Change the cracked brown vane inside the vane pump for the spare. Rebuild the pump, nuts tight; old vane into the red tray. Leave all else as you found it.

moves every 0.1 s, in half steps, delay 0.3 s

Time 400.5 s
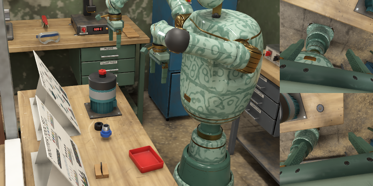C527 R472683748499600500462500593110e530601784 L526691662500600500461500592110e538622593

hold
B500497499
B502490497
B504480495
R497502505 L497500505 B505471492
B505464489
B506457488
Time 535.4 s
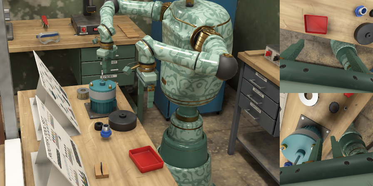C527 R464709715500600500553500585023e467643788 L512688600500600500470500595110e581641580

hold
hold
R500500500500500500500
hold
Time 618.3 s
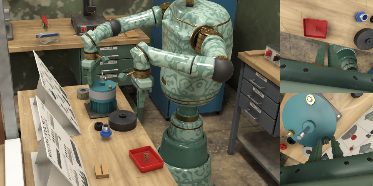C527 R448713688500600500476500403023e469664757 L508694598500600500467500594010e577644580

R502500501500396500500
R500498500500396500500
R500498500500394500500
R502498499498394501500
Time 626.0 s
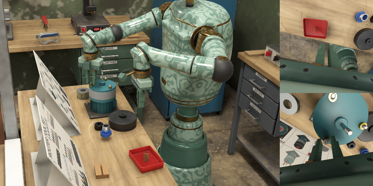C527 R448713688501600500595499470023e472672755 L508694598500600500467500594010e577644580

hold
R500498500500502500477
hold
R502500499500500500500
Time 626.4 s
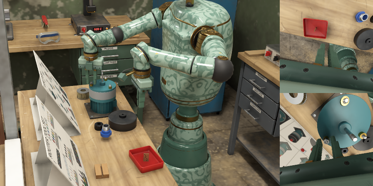C527 R448714688501600500599500487023e473674754 L508694598500600500467500594010e577644580

hold
R500500500500508500500
R500500500500544500500
R500500500500584500500
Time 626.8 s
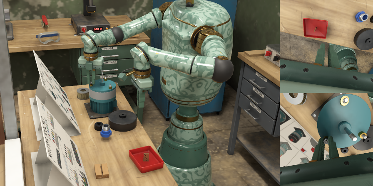C527 R448713688500600500599500487012e473674754 L508694598500600500467500594010e577644580

R500500500500600500500
R500500500500604500500
R500500500500604500500
R500500500500604500500
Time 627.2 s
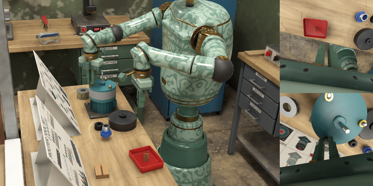C527 R448713688501600500584500446012e472672755 L508694598500600500467500594010e577644580

R500500500500604500500
R500498500500604500500
R500498500500606500500
R500498500502606499500
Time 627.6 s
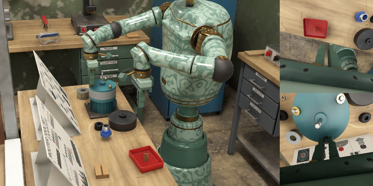C527 R448713688501600500520500402012e470667756 L508694598500600500467500594010e577644580

R500498500502606499500
R500498500501604502500
R500498500501604502500
R500498500500606500500
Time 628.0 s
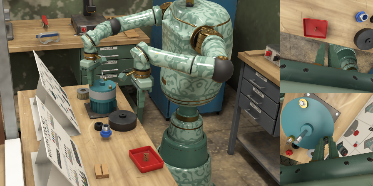C527 R448713688501600500443500418012e469663757 L508694598500600500467500594010e577644580

R500498500500604500500
R500498500500604500500
R500498500500606500500
R500498500500604500500
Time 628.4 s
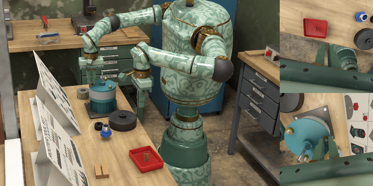C527 R448713688500600500401500484012e468658757 L508694598500600500467500594010e577644580

R500498500502604501500
R500498500502606501500
R500498500500604500500
R500498500500604500500
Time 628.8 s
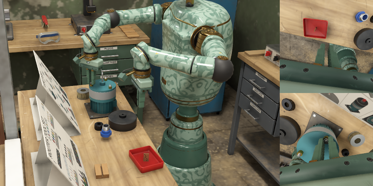C527 R448713688500600500420500561012e467653757 L508694598500600500467500594010e577644580

R500498500501604502500
R500498500501604502500
R500498500501604502500
R500498500501598502500
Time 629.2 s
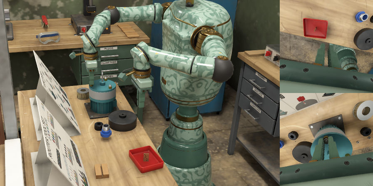C527 R448713688501600500489500599012e467647756 L508694598500600500467500594010e577644580

R500498500500560500500
R500498500500520500500
hold
hold
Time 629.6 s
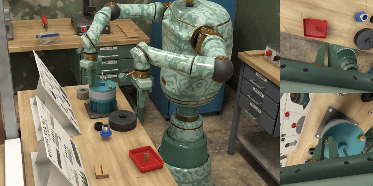C527 R448713688501600500558499581012e468642755 L508694598500600500467500594010e577644580

R500498500500500500511
hold
hold
hold
R501500502500492500500
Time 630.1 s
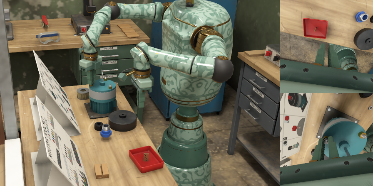C527 R448713688501600500561499579017e468642755 L508694598500600500467500594010e577644580

R501500502500454500500
R502498499500416500500
R502500499500398500500
R501500502500396500500
